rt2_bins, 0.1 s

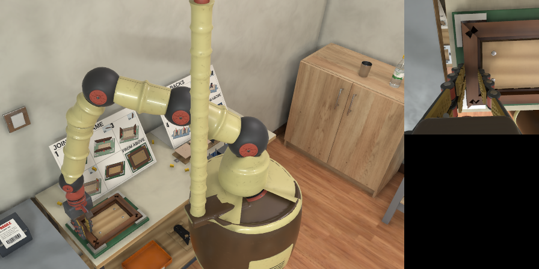R 294 523 52, 0 0 -100, 35 -94 0, 23. Base. Camera -712 530 1299, 69 -34 -64, -42 -91 3

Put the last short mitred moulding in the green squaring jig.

0 128 128 126 128 128 128 230 128 128 128
